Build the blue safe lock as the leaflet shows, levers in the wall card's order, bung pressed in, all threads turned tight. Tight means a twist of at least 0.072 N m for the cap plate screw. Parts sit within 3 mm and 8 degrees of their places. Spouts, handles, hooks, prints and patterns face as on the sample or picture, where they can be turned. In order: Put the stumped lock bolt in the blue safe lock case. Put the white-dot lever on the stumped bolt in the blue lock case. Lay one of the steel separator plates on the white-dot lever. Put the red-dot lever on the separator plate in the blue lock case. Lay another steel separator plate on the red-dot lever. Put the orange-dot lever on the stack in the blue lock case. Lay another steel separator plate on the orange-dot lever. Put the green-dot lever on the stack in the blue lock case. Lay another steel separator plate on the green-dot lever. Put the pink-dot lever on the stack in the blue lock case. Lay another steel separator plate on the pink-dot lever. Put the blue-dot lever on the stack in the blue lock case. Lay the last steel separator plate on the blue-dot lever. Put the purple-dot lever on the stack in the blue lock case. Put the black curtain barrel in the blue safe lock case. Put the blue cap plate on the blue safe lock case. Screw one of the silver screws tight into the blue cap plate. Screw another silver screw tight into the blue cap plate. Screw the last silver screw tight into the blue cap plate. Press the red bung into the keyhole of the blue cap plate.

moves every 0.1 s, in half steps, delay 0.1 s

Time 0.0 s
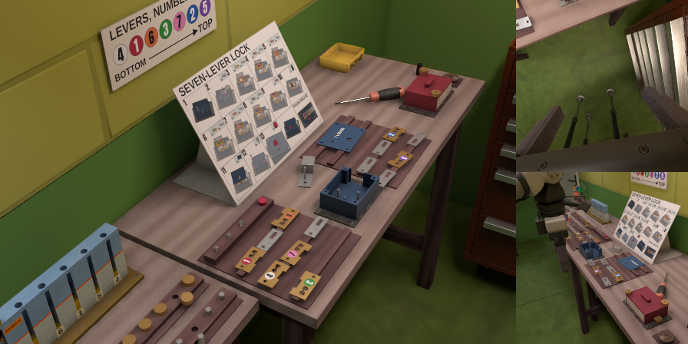C536 R663656594500600501563499578110e748624576

hold
B501502500
B504506500
B508512500
B511518500
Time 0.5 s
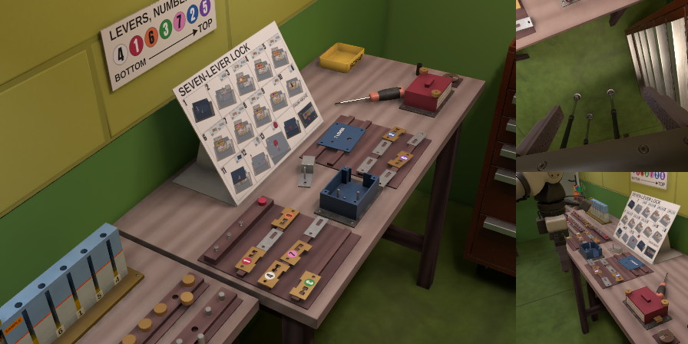C536 R661656594500600501563499578110e746624575

B515524500
B518530500
B521534499
B523538499
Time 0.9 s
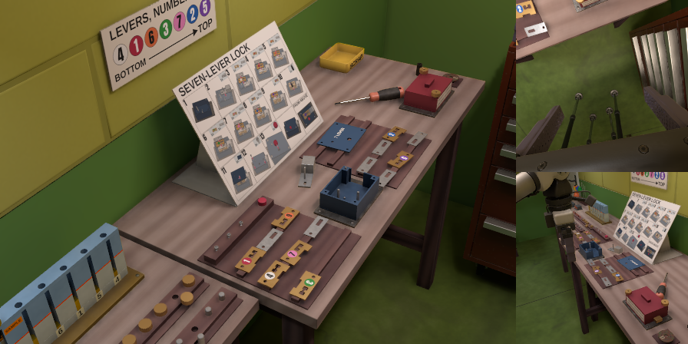C536 R650656590500600501563499578110e737624572

B525540500
B526542500
B527543500
B527543499
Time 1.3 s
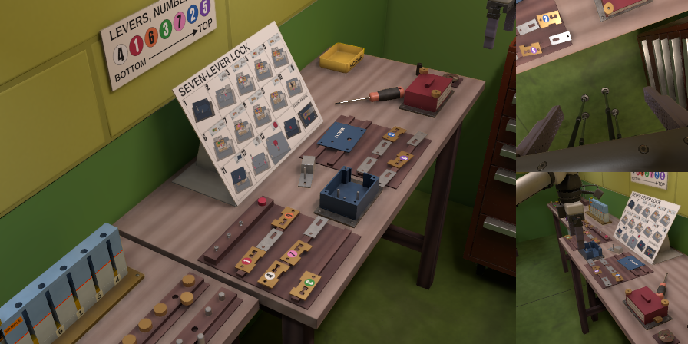C536 R628656582500600501563499578110e713624563

B526542499
B525540499
B523537500
B521533500
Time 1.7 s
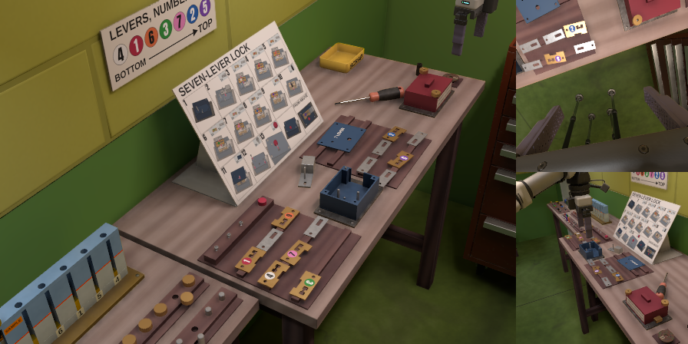C536 R609656576500600501563499578110e695624557

B518529500
B515524500
B512519500
B508513500
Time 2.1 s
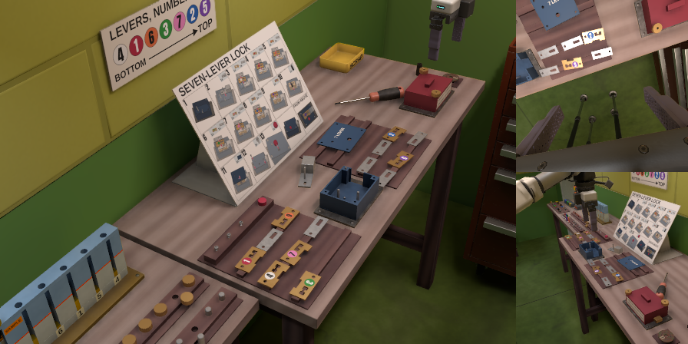C536 R597656572500600501563499578110e683624553

B504507500
hold
hold
hold
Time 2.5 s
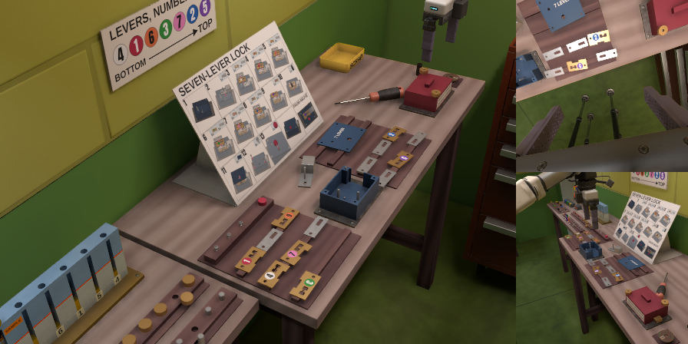C536 R596656571500600501563499578110e681624552

hold
R497502499500500500460
R483512497500500500460
R464524493500498500460
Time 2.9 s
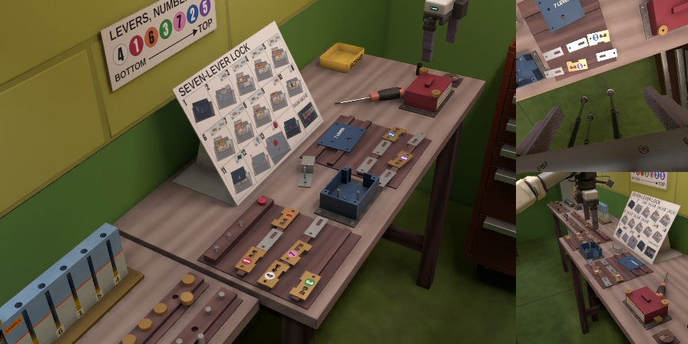C536 R595657571500600501563499578109e680624553

R439542488500492500500
R419554485500486500460
R410562482500482500472
R406564482500480500500
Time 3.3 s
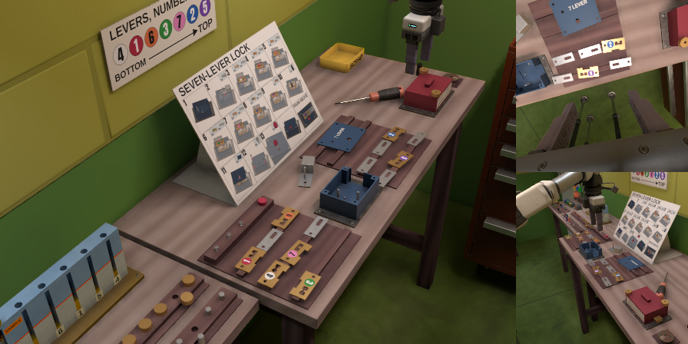C536 R579668568500600501556499583066e668628559

R406564482500480500500
R407564481498480501500
R408564483499480503500
R408564483501480502500
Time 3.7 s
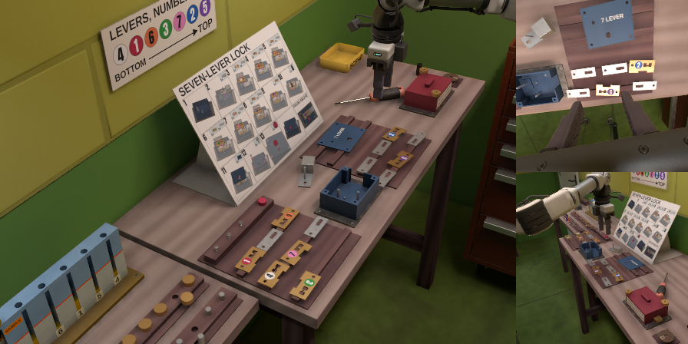C536 R560681563500600500543500590052e650634564

R406564482501482502500
R407566481500482500500
R408566483500480500500
R411568483500480500500
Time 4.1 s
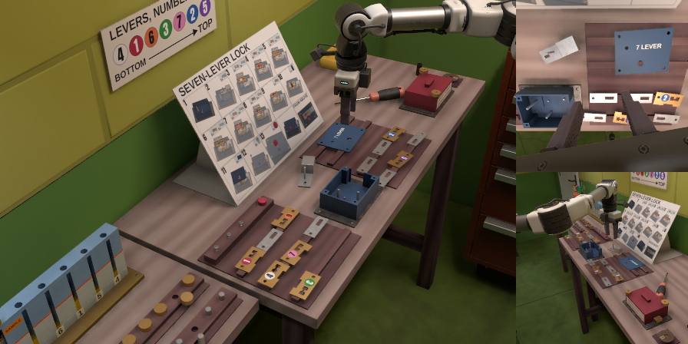C536 R540695559501600500530500595052e630641565

R414568484499482503500
R419566485499484503500
R437552490
R459536494500496500500
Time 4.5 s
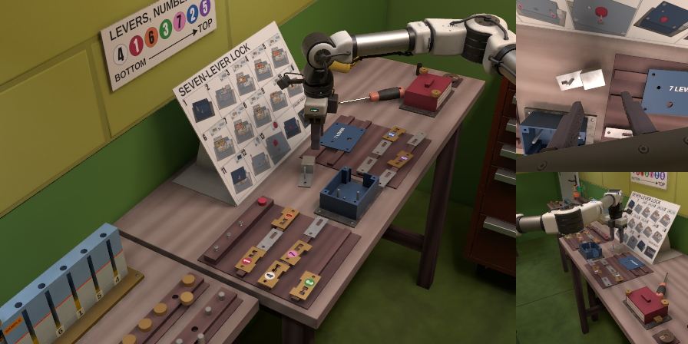C536 R524708556500600500520500598052e614648563

R479518497
hold
R500500500501500502500
hold
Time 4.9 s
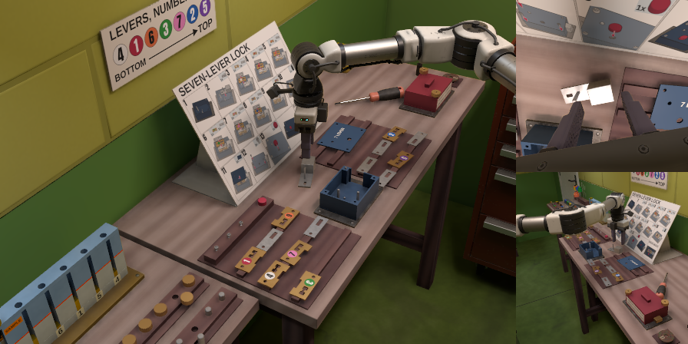C536 R521711555500600500519500598052e612650562

hold
hold
hold
R502516499
R501534497
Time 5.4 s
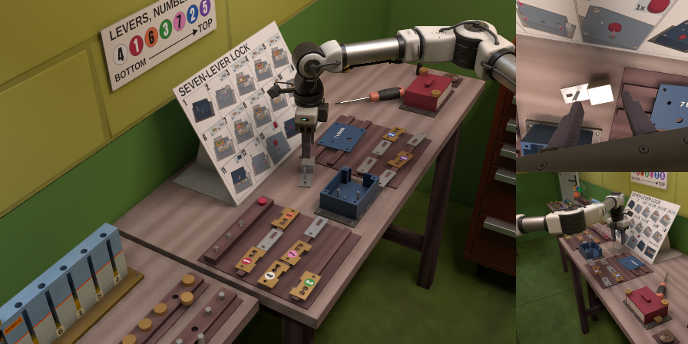C536 R521712555500600500519500598052e612650562

R501546497500502500500
R498546497
R501534497
R500520500
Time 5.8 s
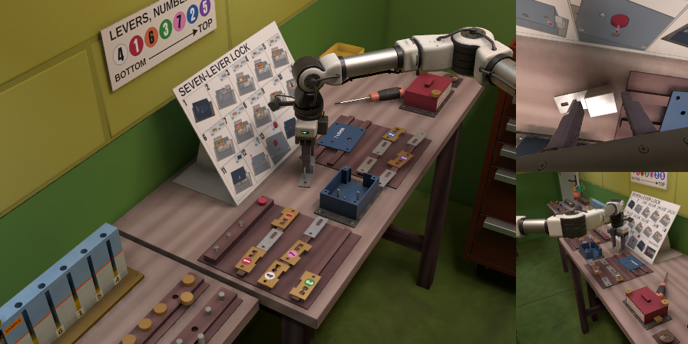C536 R521720555500600500520500598052e612654562

hold
R500502500
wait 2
R500500500500500500460
R500500500500500500460
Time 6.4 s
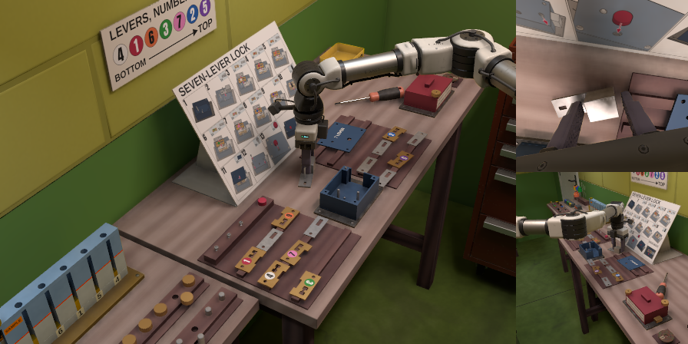C536 R521721555500600500520500598052e612655562

R500500500500500500460
R500500500500500500460
R500500500500500500490
R500500500500500500490
R500500500500500500490
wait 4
R500488500
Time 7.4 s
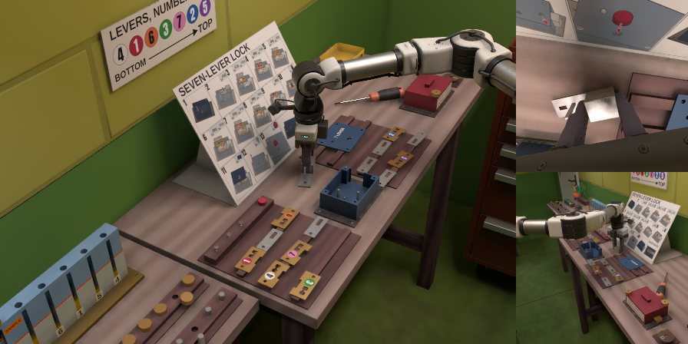C536 R521721555500600500520500598037e612655562

R500472500
R500450500
R503434498500502500500
R523428484499510503500
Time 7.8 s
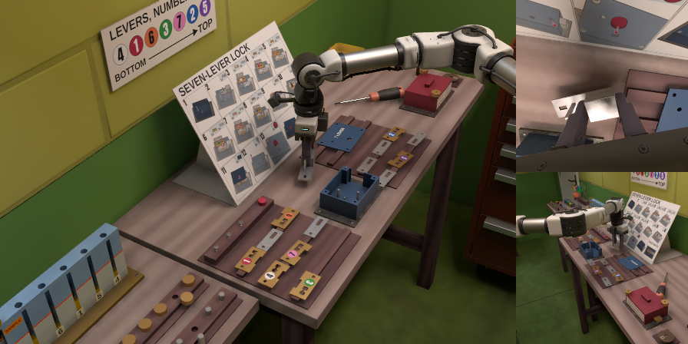C536 R522713555500600500521500598037e612651562

R547432466500520507500
R568456451502528511500
R579480441503532512500
R580498440505534511500
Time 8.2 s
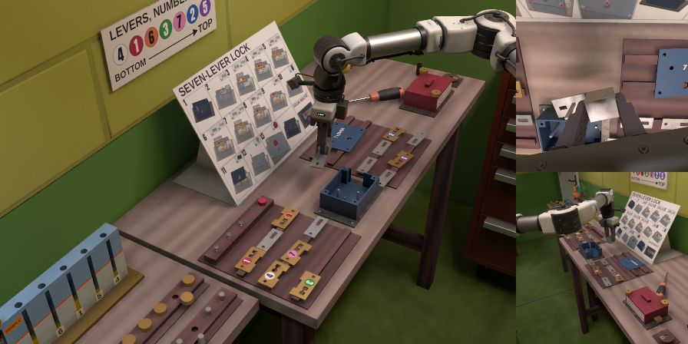C536 R532704547494600502535500594037e622645565

R577502443504532509500
R561504454502524506500
R542504469501512504500
R520504484
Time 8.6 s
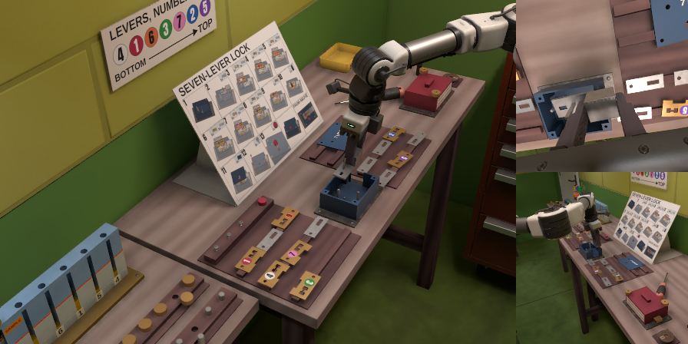C536 R547705536488599507553501585037e639643566

R507500493500502500500
hold
hold
R500504500
